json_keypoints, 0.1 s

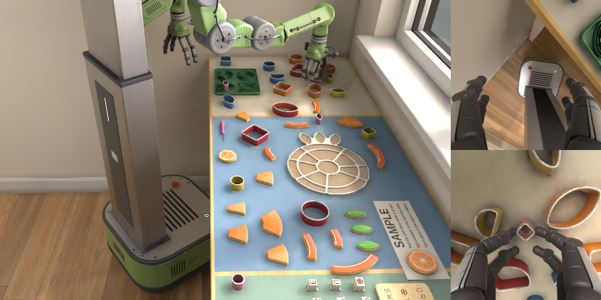R 605 -221 25, 0 0 -100, -98 -18 0, 27, tips 18 -21 146, 18 22 146, -18 19 146, -18 -20 146. L 240 185 67, 0 0 -100, 11 -99 0, 126, tips 18 74 147, 18 -74 147, -18 -74 147, -18 74 147. Base. Camera -647 -1241 825, 50 63 -60, 79 -61 2
{"right": {"points": [604.6, -221.4, 145.2, 628.2, -217.2, 25.3, 582.2, -225.5, 25.1], "thumb": [18.4, -21.0, 146.5], "index": [18.4, 21.7, 146.1], "middle": [-18.4, 19.4, 145.7], "ring": [-18.4, -19.9, 145.8]}, "left": {"points": [240.0, 185.9, 187.2, 248.1, 112.9, 67.4, 231.5, 258.1, 66.9], "thumb": [18.4, 74.0, 146.6], "index": [18.4, -74.1, 146.5], "middle": [-18.4, -74.1, 146.5], "ring": [-18.4, 74.1, 146.5]}, "base": [0.0, 0.0, 0.000]}

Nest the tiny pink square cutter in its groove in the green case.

{"right": {"points": [604.7, -221.0, 149.4, 620.9, -218.2, 29.5, 589.6, -223.9, 29.3], "thumb": [18.4, -18.1, 145.8], "index": [18.4, 18.3, 145.1], "middle": [-18.4, 17.7, 145.4], "ring": [-18.4, -18.1, 145.4]}, "left": {"points": [240.2, 186.0, 187.1, 248.3, 112.9, 67.4, 231.6, 258.1, 66.9]}, "base": [-0.1, 0.1, 0.000]}
